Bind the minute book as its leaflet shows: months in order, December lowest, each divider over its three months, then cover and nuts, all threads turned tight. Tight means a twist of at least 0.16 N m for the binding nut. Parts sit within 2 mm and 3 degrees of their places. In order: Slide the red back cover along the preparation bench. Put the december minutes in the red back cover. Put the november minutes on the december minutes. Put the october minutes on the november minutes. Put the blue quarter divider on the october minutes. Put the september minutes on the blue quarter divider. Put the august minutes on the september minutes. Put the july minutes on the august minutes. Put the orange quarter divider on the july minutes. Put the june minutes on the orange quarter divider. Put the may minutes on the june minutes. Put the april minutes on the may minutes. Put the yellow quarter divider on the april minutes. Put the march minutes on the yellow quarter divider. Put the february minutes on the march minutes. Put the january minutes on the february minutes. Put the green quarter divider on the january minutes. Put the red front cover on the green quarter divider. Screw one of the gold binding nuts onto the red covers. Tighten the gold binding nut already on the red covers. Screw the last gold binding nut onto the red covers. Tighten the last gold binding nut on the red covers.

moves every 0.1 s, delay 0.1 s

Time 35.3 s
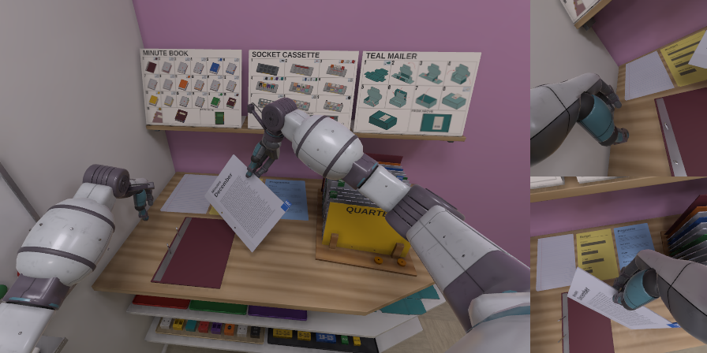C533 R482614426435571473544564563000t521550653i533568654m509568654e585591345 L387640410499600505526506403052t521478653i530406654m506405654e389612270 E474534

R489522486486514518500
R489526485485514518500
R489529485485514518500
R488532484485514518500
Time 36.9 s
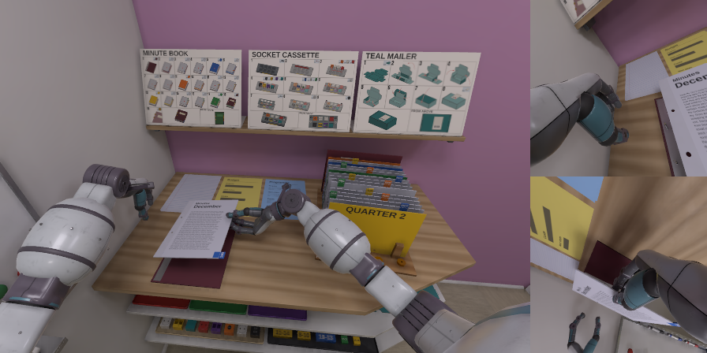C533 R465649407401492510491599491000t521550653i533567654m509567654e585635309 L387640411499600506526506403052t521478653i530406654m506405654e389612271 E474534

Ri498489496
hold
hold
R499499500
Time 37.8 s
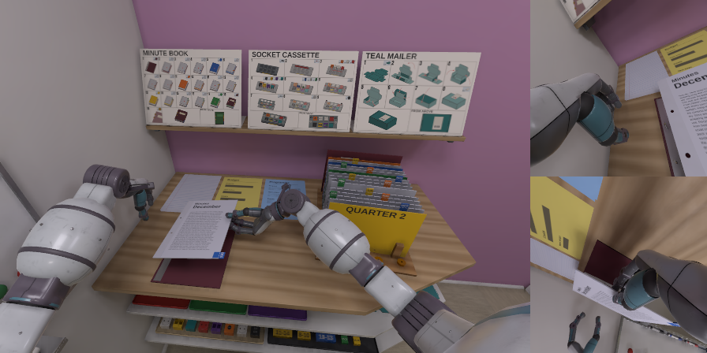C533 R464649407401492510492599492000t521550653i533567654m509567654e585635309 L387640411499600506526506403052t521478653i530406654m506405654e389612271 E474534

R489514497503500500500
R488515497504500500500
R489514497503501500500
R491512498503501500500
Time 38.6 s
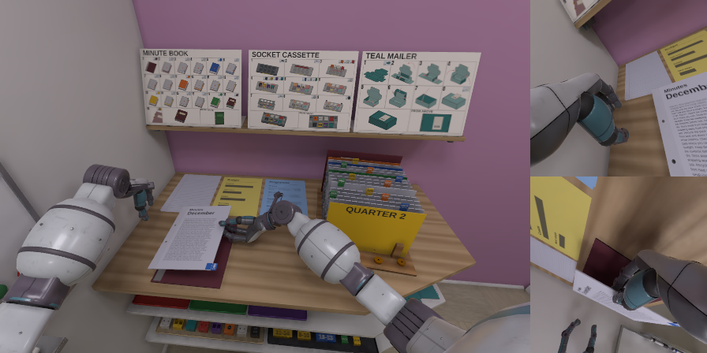C533 R458657406401492510492600499000t521550653i533567654m509567654e580638306 L387640411499600506526506403052t521478653i530406654m506405654e389612271 E474534

hold
hold
R501500500
hold
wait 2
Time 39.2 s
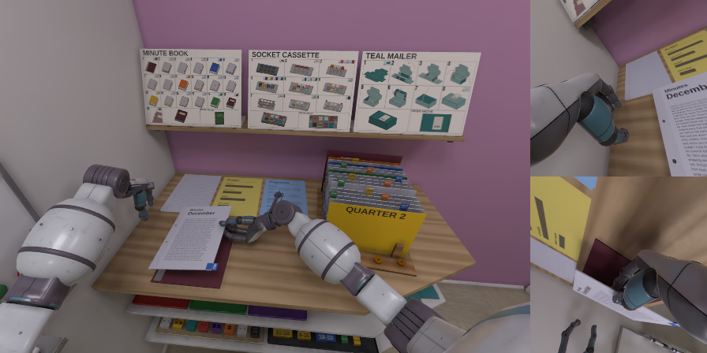C533 R458657406401493510492600499000t521550653i533567654m509567654e580638306 L387640411499600505526506403052t521478653i530406654m506405654e389612271 E474534

R500502499
R500504499
R500506500
R499507500
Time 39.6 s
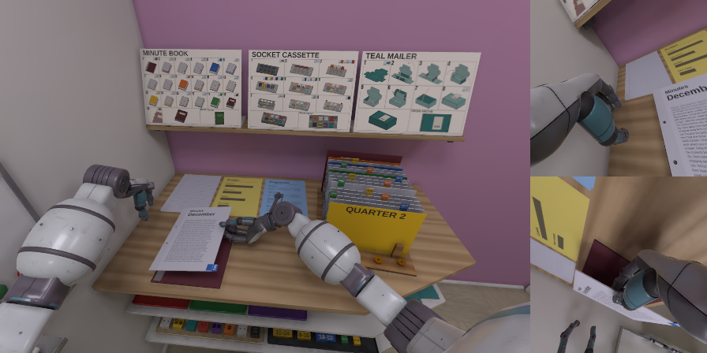C533 R458659406401493510492600499000t521550653i533567654m509567654e580638306 L387640411499600505526506403052t521478653i530406654m506405654e389612271 E474534

R499508500499500499500
R500507500499500497500
R500504501499500495500
R498503500499500493500
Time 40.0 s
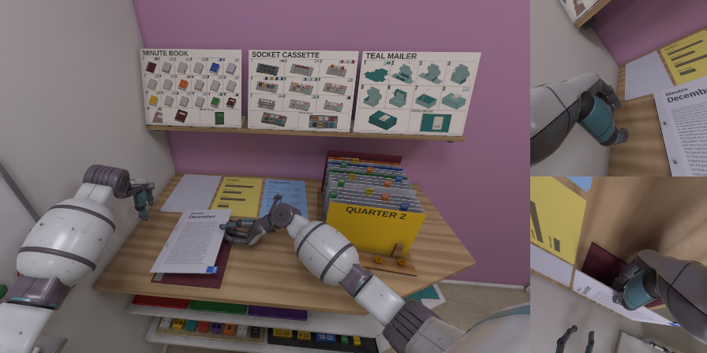C533 R458662406401498510498600498000t521550653i533567654m509567654e580638307 L387640411499600506526506403052t521478653i530406654m506405654e389612271 E474534

R497503499499500493500
R497502500500500493500
R498502500500500493500
R498502500499500494500
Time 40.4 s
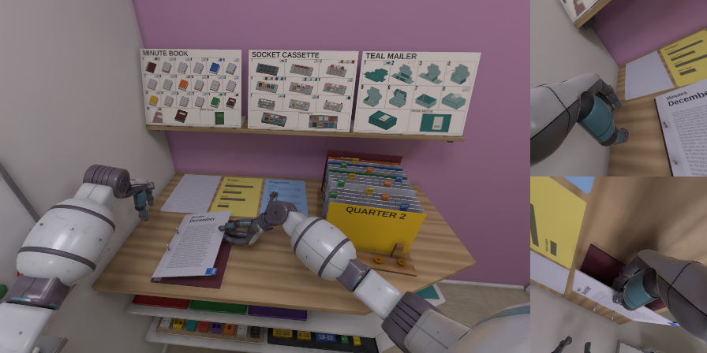C533 R457664406401509510508600497000t521550653i533567654m509568654e579636310 L387640411499600505526506403052t521478653i530406654m506405654e389612271 E474534

hold
hold
R501500500500500500500
hold
R500499500500500499500t502520492i498491497m499490495
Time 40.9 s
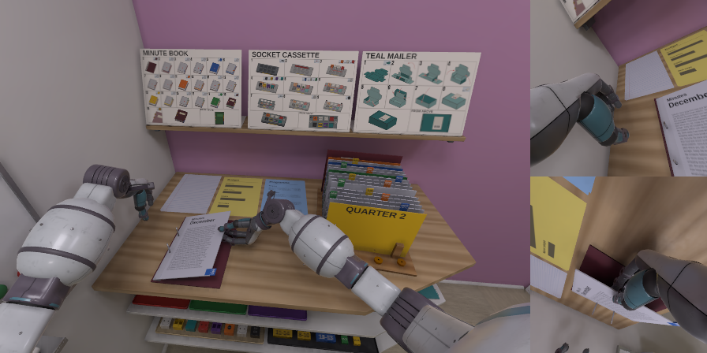C533 R457664406401511510510599497000t521550653i533567654m509568654e579635311 L387641411499600505526506403052t521478653i530406654m506405654e389612271 E474534

R501500500500500496500t501507498i500497499m500496499
R501501500499500492500t500499500i500501500m500501500
R502501499498500487500
R502501499498500484500i500501500
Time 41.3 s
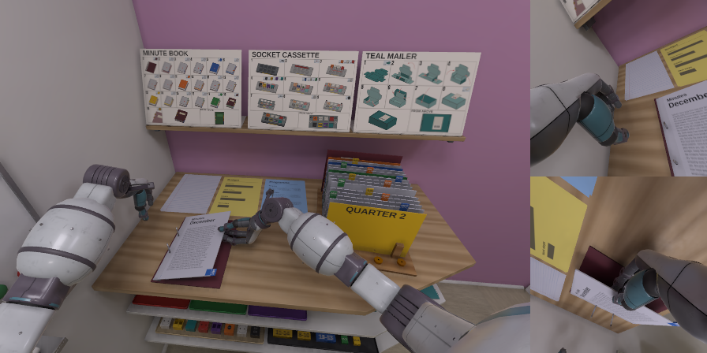C533 R457665406402519510519598496001t521548654i534568655m509569654e579633315 L387640411499600506526506403052t521478653i530406654m506405654e389612271 E474534

R502501500498500482500t500500499i500501500m500501500
R503502499498500482500t500497500i500503500m500503500e493484521
R507501499499500485500t500492500i500507500m500507500
R512500499499499488500t500493500i500507499m500507499
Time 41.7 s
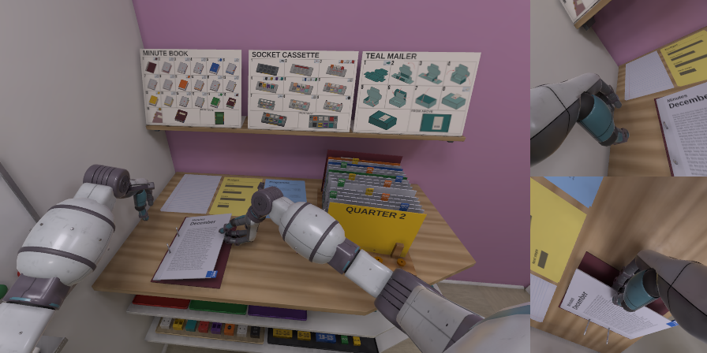C533 R459667405410543510542590494005t521546653i534571655m509572655e577627322 L387640411499600505526506403052t521478653i530406654m506405654e389612271 E474534

R518497498499496490500t500496500i500506499
R522492499500493491500m500501500
R525488503501489489500i500499500m500498500
R528487507502486486500i500498501m500498501
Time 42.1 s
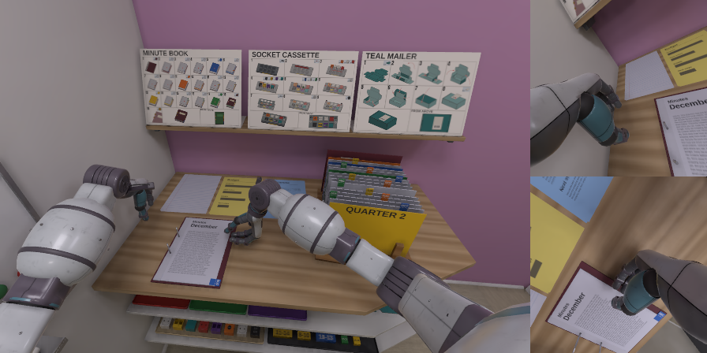C533 R469665405418557502557582499017t521540653i534578654m509577654e580621327 L387640411499600506526506403052t521478653i530406654m506405654e389612271 E474534

R529483513502483484500
R529483517502481482500i500499500
R529482520502480482500i500499500
R529483521502481482500
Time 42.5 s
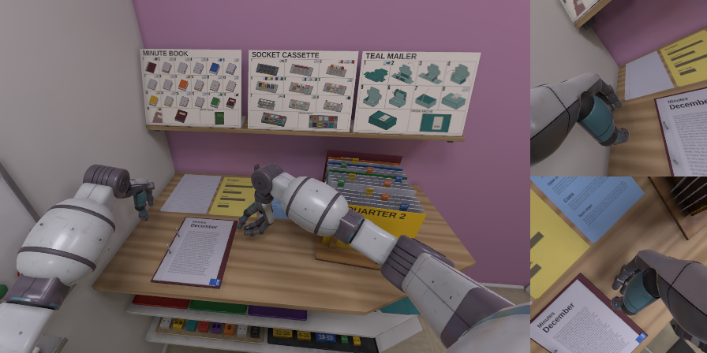C533 R480659410433573487571568516015t521541653i534576654m509576655e581609336 L387640411499600506526506403052t521478653i530406654m506405654e389612271 E474534

R529483521502481482500e496469523
R528482521503481481500
R529482520503481481500
R528483520503481482500
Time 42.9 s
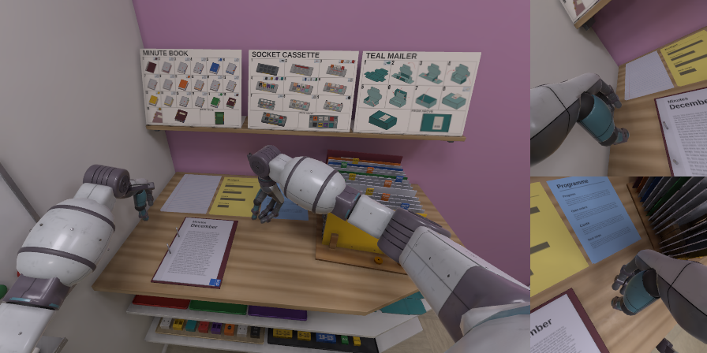C533 R494653418460588475579547539015t521540653i534575655m509576655e579597344 L387640410499600505526506403052t521478653i530406654m506405654e389612270 E474534

R528484519502481482500
R528485519502481481500
R528484519503481481500
R528484519503481482500
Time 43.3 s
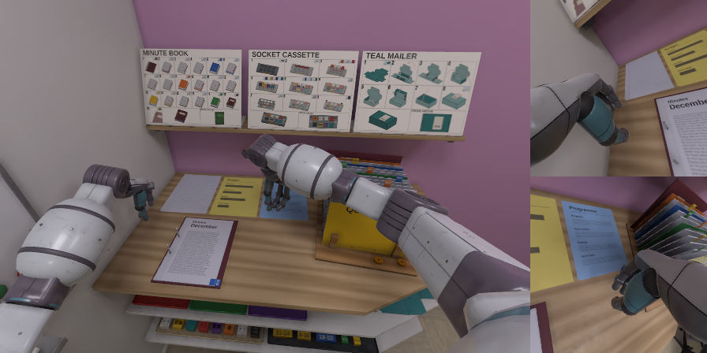C533 R509645427496596471573523564015t521540653i534575655m509576655e579588349 L387640410499600505526506403052t521478653i530406654m506405654e389612270 E474534

R528485518503481482500e507478506
R528486517503481482500e509479505
R528486517503481482500e511482503
R529487517503481483500e514485501
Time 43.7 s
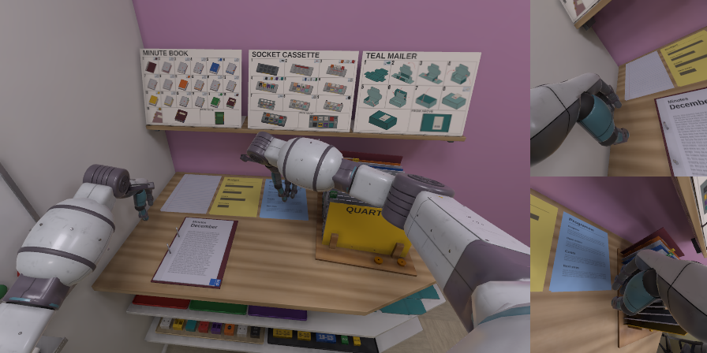C533 R523639435529593478555503583015t521540653i534575655m509576655e582579351 L387640410499600506526506403052t521478653i530406654m506405654e389612271 E474534

R529486517503481483500e516485499
R530485516503481482500e518485498
R529486516503481482500e519486497
R530489515503482483500e521488495
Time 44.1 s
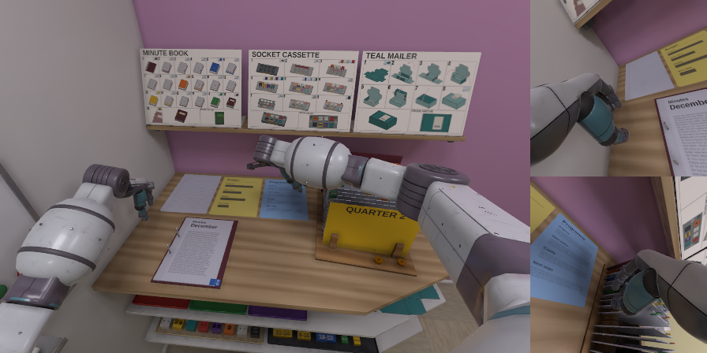C533 R537633442556583493529488595015t521540653i534575655m509576655e589573351 L387640410499600505526506403052t521478653i530406654m506405654e389612271 E474534

R529488514502483485500e523488494
R529489511502485487500e524489492
R525495506502490490500e521493492
R519496503501494494500
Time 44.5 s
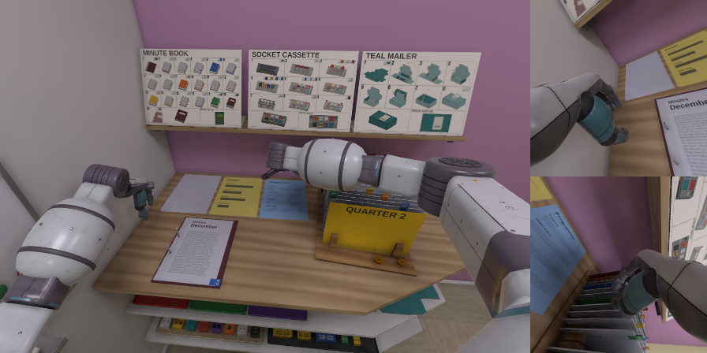C533 R548628448570571507507483598015t521540653i534575655m509576655e598569348 L387641410499600505526506403052t521478653i530406654m506405654e389612271 E474534

R510498502500497497500
R504499501
hold
hold
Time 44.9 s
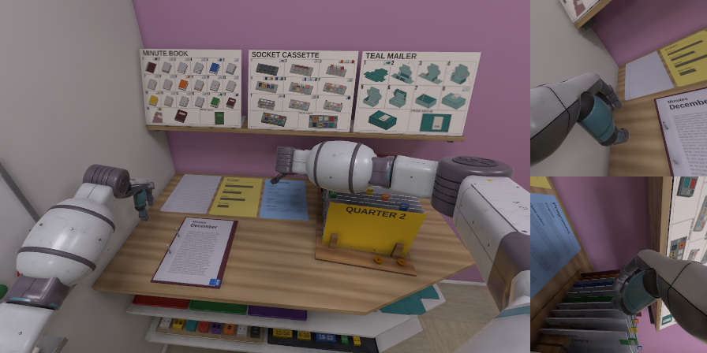C533 R552627448572568510503482598015t521540653i534575655m509576655e600568347 L387640411499600506526506403052t521478653i530406654m506405654e389612271 E474534

R504500499
R509500498501499501500
R514500497
R516500497
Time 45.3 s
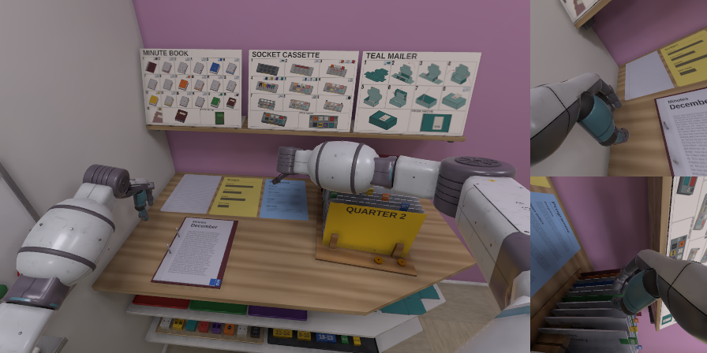C533 R554627448572569512502481598015t521540653i534575655m509576655e604568345 L387640410499600506526506403052t521478653i530406654m506405654e389612270 E474534

R516500497
R514501497
R510501499
R507502500
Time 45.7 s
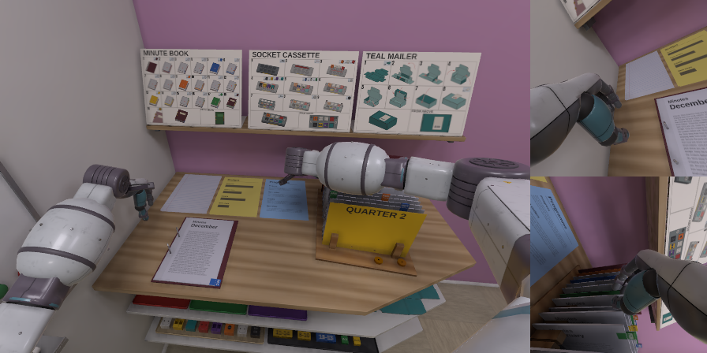C533 R559627447572569512501481598012t522542653i534575655m509573654e608567344 L387640411499600506526506403052t521478653i530406654m506405654e389612271 E474534

Rm500503501
hold
Rt499500500i500498500m500501501
Rt499504500i500495500m500497501
Ri500495500
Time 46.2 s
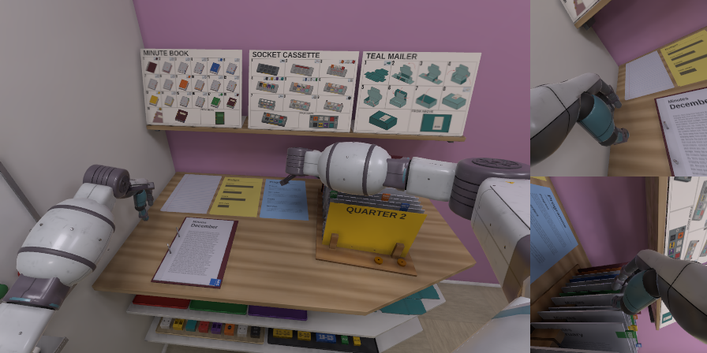C533 R559627447572568512501481598009t522543653i534573655m509572653e608567343 L387640411499600505526506403052t521478653i530406654m506405654e389612271 E474534

Ri500494500m500497501
Rt500503501i500494500m500502501
Rt500503501i500494500
Rt500504500
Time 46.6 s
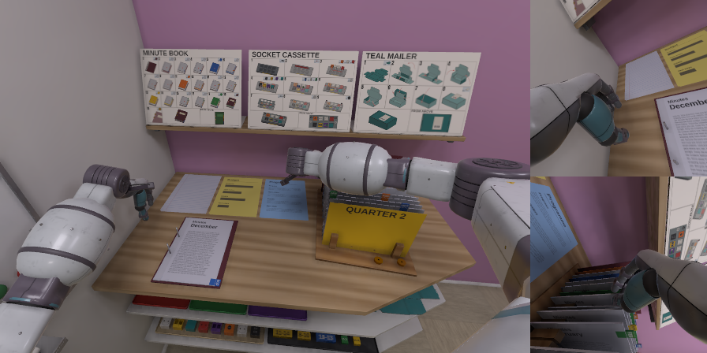C533 R560627447572569512501481598001t522547654i534567655m509569654e608567343 L387640411499600506526506403052t521478653i530406654m506405654e389612271 E474534

Rt500505498i499497499m500499500
Rt501515494i498492496m499493497
Rt503524490i497487494m499489495
Rt503527489i497486494m499488495
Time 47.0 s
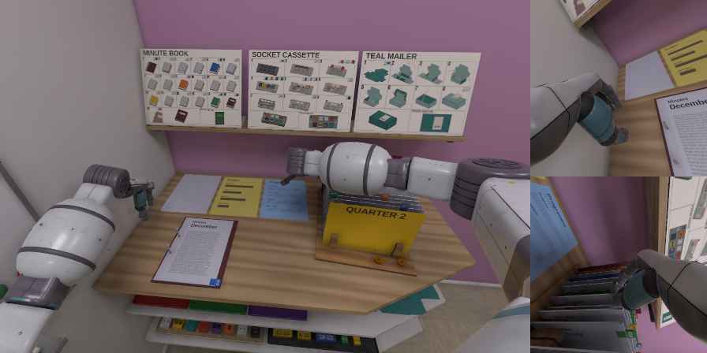C533 R560627447572569512502481598000t521549653i534566655m509568653e608567343 L387640411499600506526506403052t521478653i530406654m506405654e389612271 E474534

Rm499489495
Rt504526489
Rm499488494
Rt505526489
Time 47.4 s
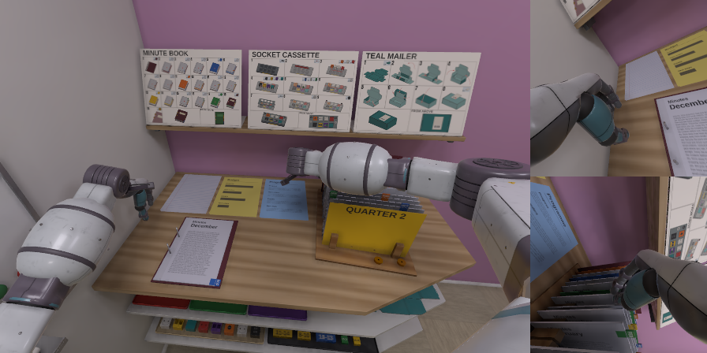C533 R560627447572569512502481598000t521551652i533559652m509568654e608567343 L387640411499600506526506403052t521478653i530406654m506405654e389612271 E474534

Ri498495498m498486493
hold
R500501501500501499500
R492501503m500485492
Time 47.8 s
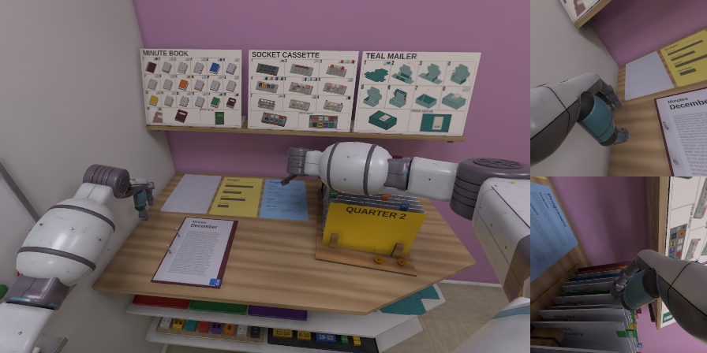C533 R560627447572569512502481598000t520551652i533559652m508569655e608567343 L387640411499600506526506403052t521478653i530406654m506405654e389612271 E474534

R481501506500502499500
R467500508e470504516
R457501509e464504517
R452500510i499497499m497484491
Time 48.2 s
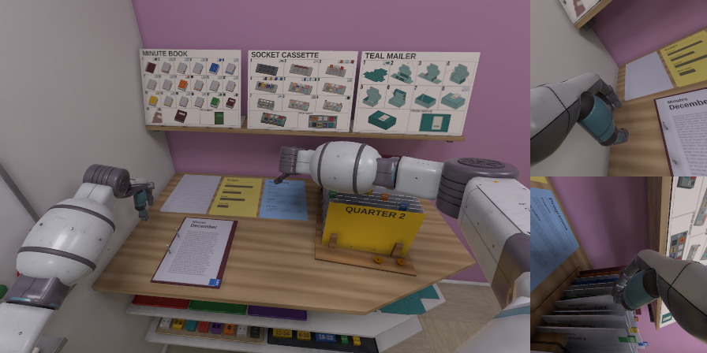C533 R550627449572568510503482598000t521551652i532558652m511569654e596569349 L387640410498600505526506403052t521478653i530406654m506405654e389612271 E474534

R453499510t505524490i498493497m497485492
R459500509t505525490m496484491
R466500507
R480498504
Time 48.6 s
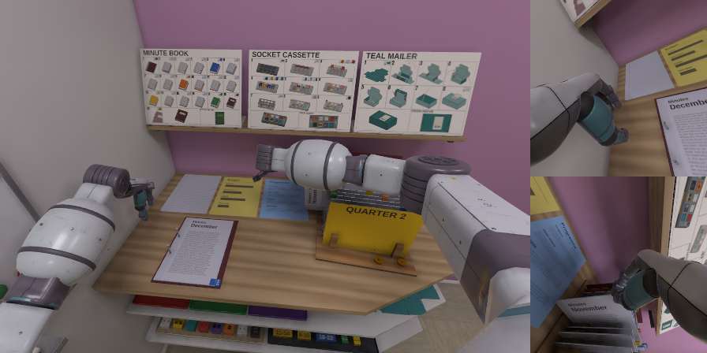C533 R531627453573568510503482598000t519552652i532558652m507569655e581571354 L387640410499600505526506403052t521478653i530406654m506405654e389612270 E474534

R492499501
hold
hold
Rt506518493i498494497m501487493
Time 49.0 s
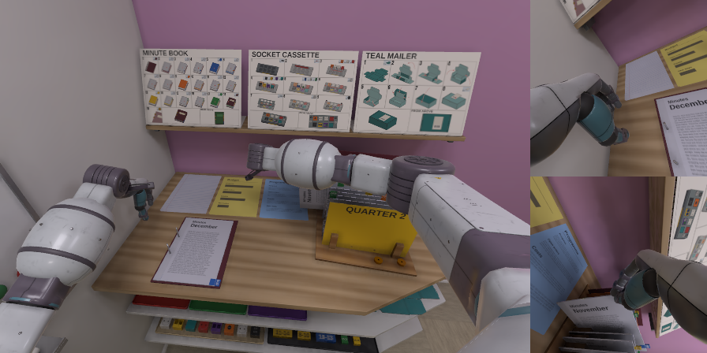C533 R529627454572568510503482598000t518552652i532558652m506569655e579572354 L387640411499600506526506403052t521478653i530406654m506405654e389612271 E474534

R499501500t502506498i499498499m501496498
Rt500499500i500501500m499500500
R499501500m499500500
Rt501499500i500501500m499500500
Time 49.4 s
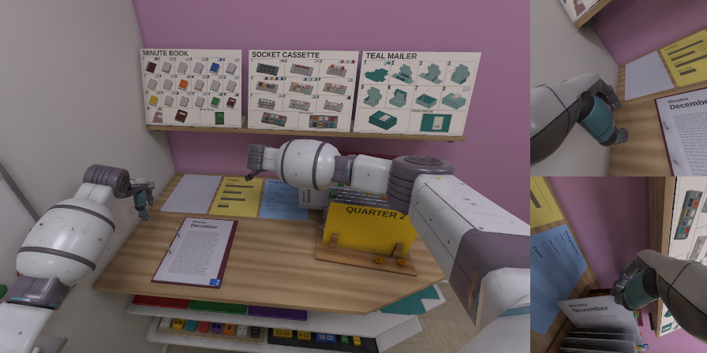C533 R529628454573568510503482598000t517550652i532559653m506571655e580572354 L387640411499600506526506403052t521478653i530406654m506405654e389612271 E474534

R500500499i500501500m500501499
Rt501498500i500503500m500503499
R502499500500500501500t502493500i501509500m501507499
R508497499500500506500t503492501i501510501m502508500
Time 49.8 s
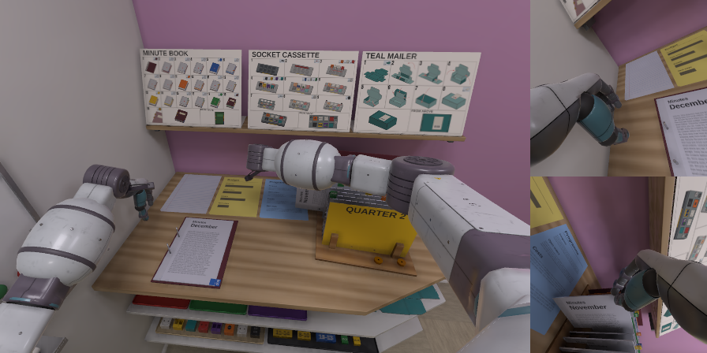C533 R529628454572568510503482598001t518547652i532563652m506574654e580572354 L387640410499600505526506403052t521478653i530406654m506405654e389612271 E474534

R517496497501501513500i501511502m503504500e530494492
R526496495502501520500t502497501i501507502m502500500
R532496494502501524500i500505501m501497500
R534495493501501526500
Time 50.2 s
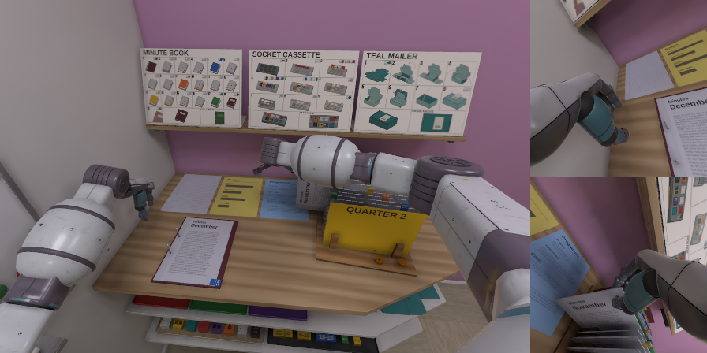C533 R537627452553584511509481598014t521541653i534574654m509577654e596570348 L387640410499600506526506403052t521478653i530406654m506405654e389612270 E474534

R534495494501501526500i500501500
R533496494502502526500
R532497494502502526500
R528496494501501523500
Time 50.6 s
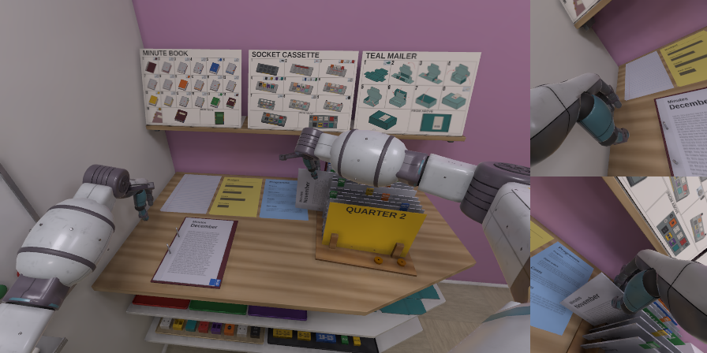C533 R549626449520597513518483597014t521541654i534575655m509576655e618567336 L387640410499600506526506403052t521478653i530406654m506405654e389612270 E474534

R523497495501501518500
R513498498501500511500
hold
hold
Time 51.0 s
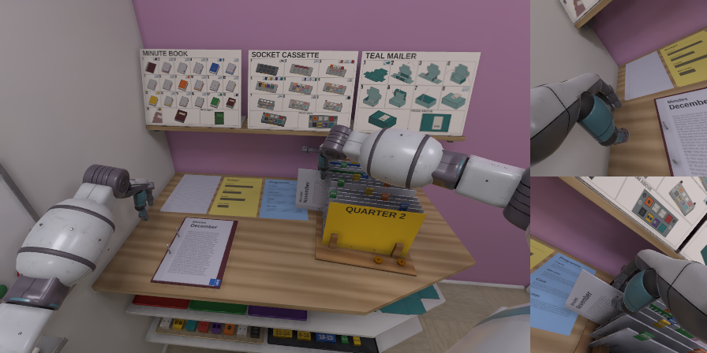C533 R555625448503599514521485597014t521541654i534575655m509576655e626564330 L387640410499600506526506403052t521478653i530406654m506405654e389612271 E474534

R499501500
Rt500503500i500499500m500498500e500496501
Rt500506500i500495500m500495500
hold
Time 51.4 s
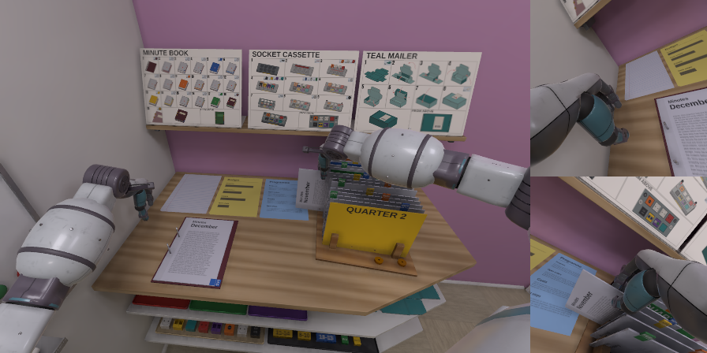C533 R555625448503599514521485597008t521545654i534573655m509573655e627563330 L387640410499600506526506403052t521478653i530406654m506405654e389612271 E474534

Rt500506500i500495500m500495500
Rt500505500i500495500m500495500
Rt500505500i499500500m500495500
Rt500502499i500499499m500499499
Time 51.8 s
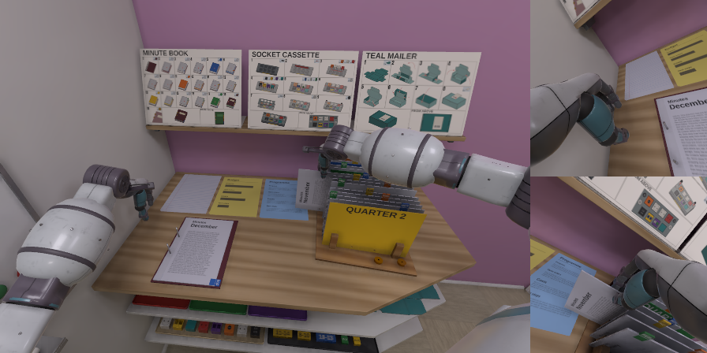C533 R555625448503599514521486597000t521548654i533570655m509569655e627563330 L387640410499600505526506403052t521478653i530406654m506405654e389612270 E474534

Rt501512496i499495498m500496497
Rt503521491i498489496m499491494
Rt504527488i497486495m499487493
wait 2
R500499500
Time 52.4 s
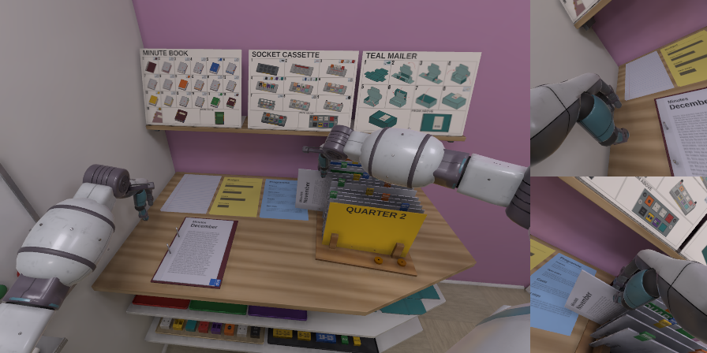C533 R555625448503599514521486597000t521551653i533568654m509569654e627563330 L387640410499600506526506403052t521478653i530406654m506405654e389612270 E474534

R499497500
R493492502
R483487503
R469483506
R458480509
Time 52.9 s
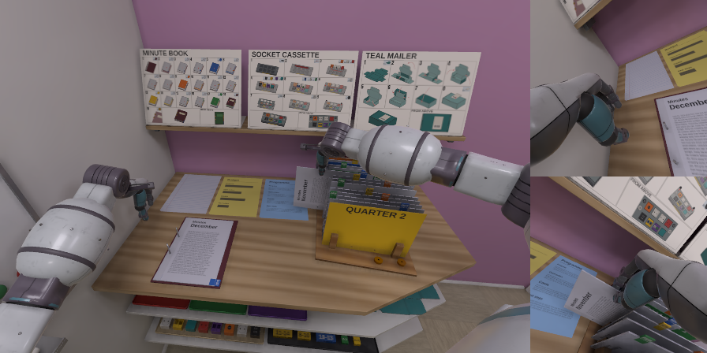C533 R550621449503599514521486597000t521551653i533568654m509569654e622564333 L387640410499600506526506403052t521478653i530406654m506405654e389612271 E474534

R447478512
R442480513e457505529
R439480513e453502529
R440480512e451501527
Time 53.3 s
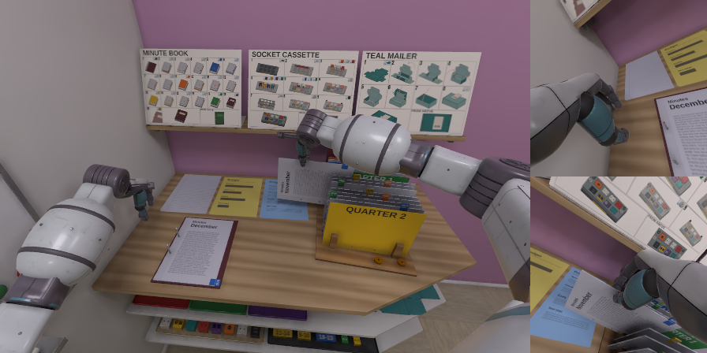C533 R525612454503599514521486597000t521551653i533568654m509569654e605566345 L387640410499600505526506403052t521478653i530406654m506405654e389612270 E474534

R442480511500501501500e450500524
R446483508499502502500e452499521
R454487503496504505500e460499516
R464491497493506508500e470500511
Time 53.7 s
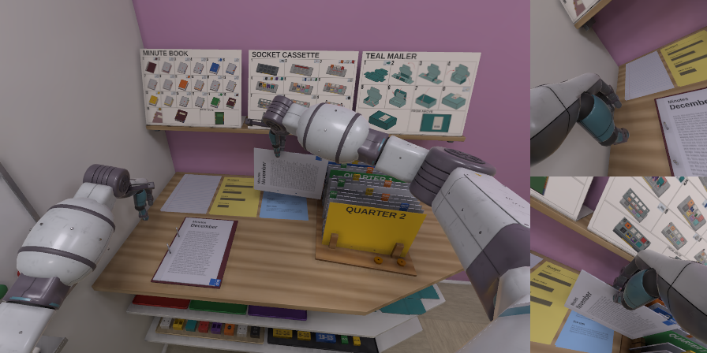C533 R502605458499599511524490596000t521551653i533568654m509569654e586566354 L387641411499600505526506403052t521478653i530406654m506405654e389612271 E474534

R477496490490509512500e482503506
R485500485488512516500e492505501
R490503482487513518500
R490503481486513518500
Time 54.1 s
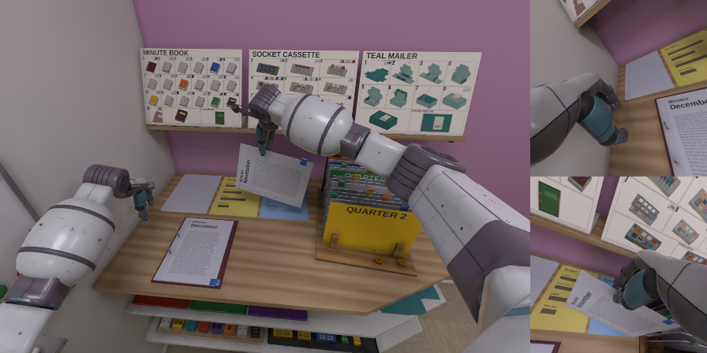C533 R493605453482598498537509592000t521551653i533568654m509569654e581568355 L387640410499600505526506403052t521478653i530406654m506405654e389612270 E474534

R490504480485513518500
R489505480485513518500
R489504480485513518500
R490505479485513518500
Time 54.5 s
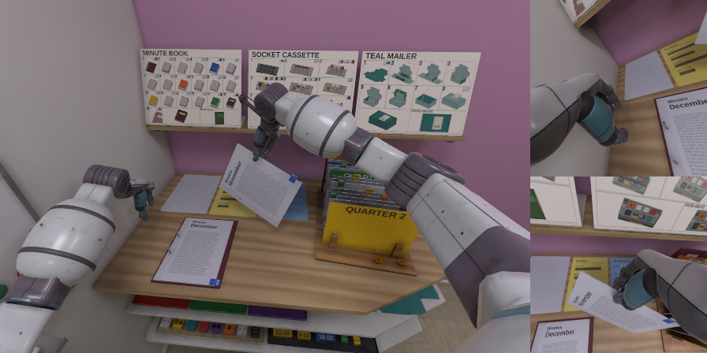C533 R488606444455588485548538579000t521551653i533568654m509569654e582574353 L387640410499600505526506403052t521478653i530406654m506405654e389612270 E474534

R490509479485513518500e510516492
R490514479485513519500e512519490
R490521479485513519500
R490527479485513519500
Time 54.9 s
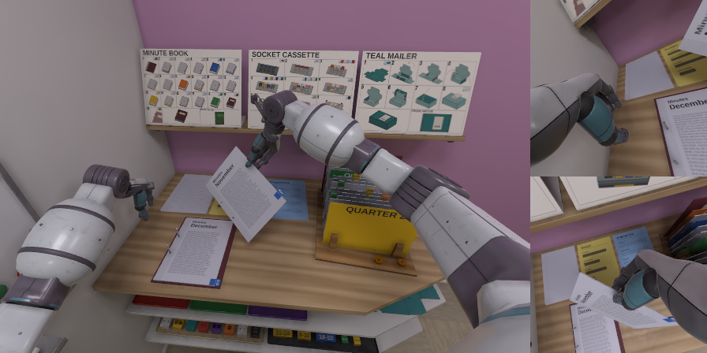C533 R482610435430569480548566558000t521550653i533567654m509569654e587582348 L387640410499600505526506403052t521478653i530406654m506405654e389612270 E474534

R489534478485513519500
R489538477485513519500
R489539477485513519500
R488539477485513519500
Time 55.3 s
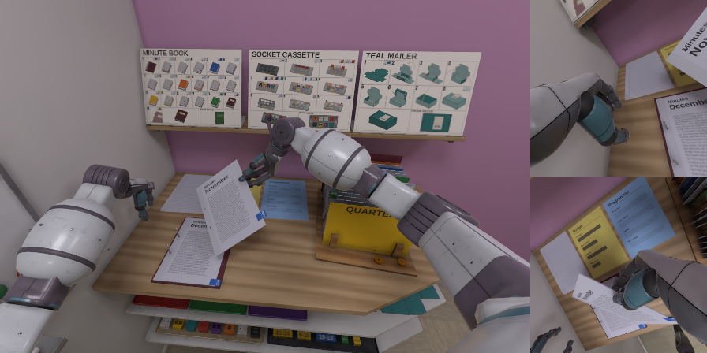C533 R476623425411543484536587534000t521550653i533567654m509568654e592596340 L387640410499600505526506403052t521478653i530406654m506405654e389612270 E474534

R487539476485513519500e511534473
R487539476486513519500e510534471
R489537478486513519500
R489536478486513518500
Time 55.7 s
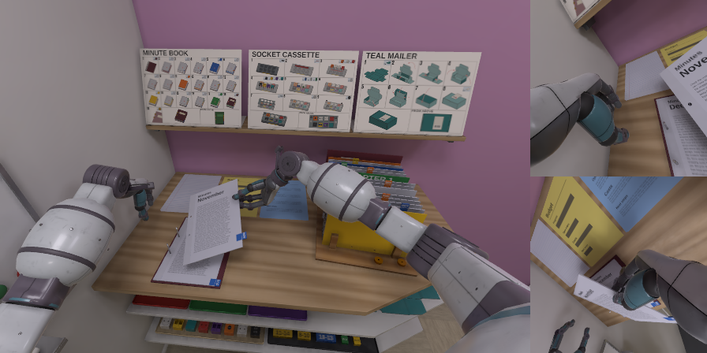C533 R470638416401516496515598509000t521550653i533567654m509568654e596611328 L387640410499600506526506403052t521478653i530406654m506405654e389612270 E474534

R490531481489511515500
R491524485492508512500
R495512492495505507500
hold
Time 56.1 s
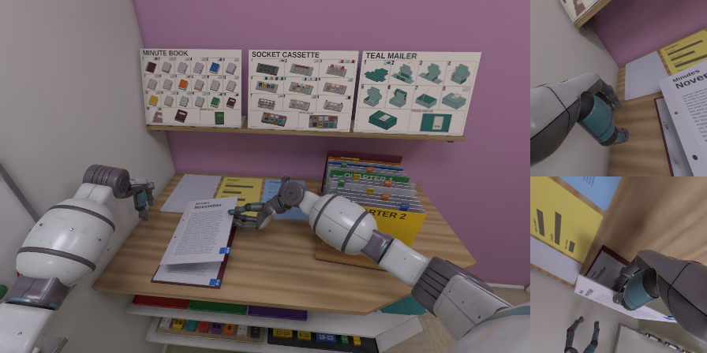C533 R466649409401496510496600493000t521550653i533567654m509568654e596621318 L387640410499600506526506403052t521478653i530406654m506405654e389612270 E474534

R501500500499500501500
hold
hold
R495504499500500501500
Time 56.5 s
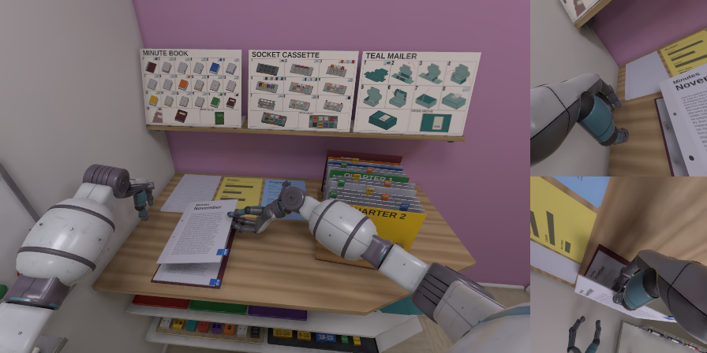C533 R466649409401496510495600492000t521550653i533567654m509568654e596621318 L387640410499600505526506403052t521478653i530406654m506405654e389612270 E474534

R490509499501500502500
R487514498500500503500
R487514498500501503500
R489513498
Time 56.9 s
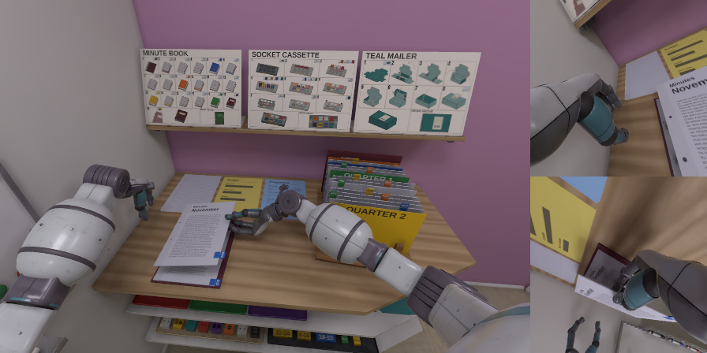C533 R462654409401493510492599493000t521550653i533567654m509568653e591625317 L387640410499600505526506403052t521478653i530406654m506405654e389612270 E474534

R490511498501501502500
R494506499
R498503499
Ri498490496m499488495
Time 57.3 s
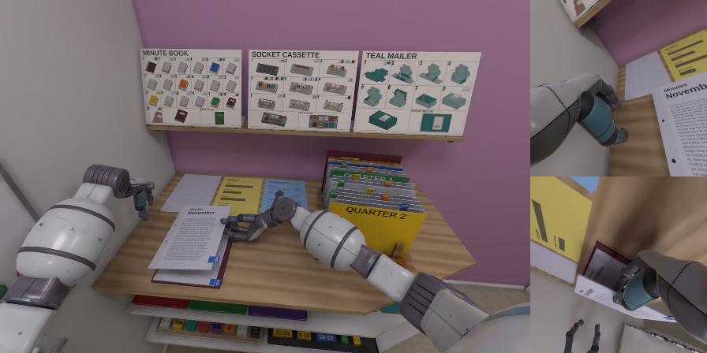C533 R459657408401491511490599494000t521550653i533567654m509568653e589627316 L387640410499600505526506403052t521478653i530406654m506405654e389612270 E474534

hold
hold
R500501500
R501503500499500500500
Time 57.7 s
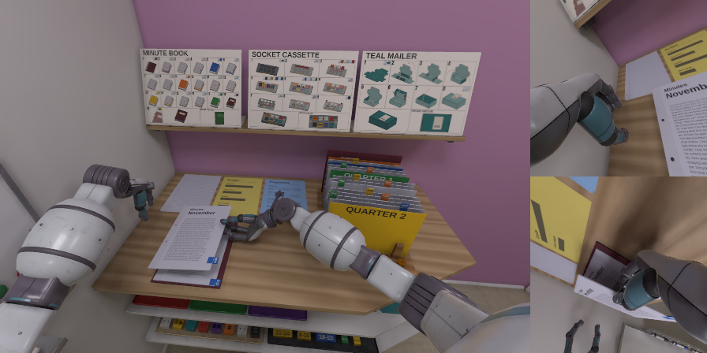C533 R459657408401491511491599494000t521550653i533567654m509569654e589627316 L387640410499600505526506403052t521478653i530406654m506405654e389612270 E474534

R501506499
R501507499
R500508500499500499500
R500507500499500498500
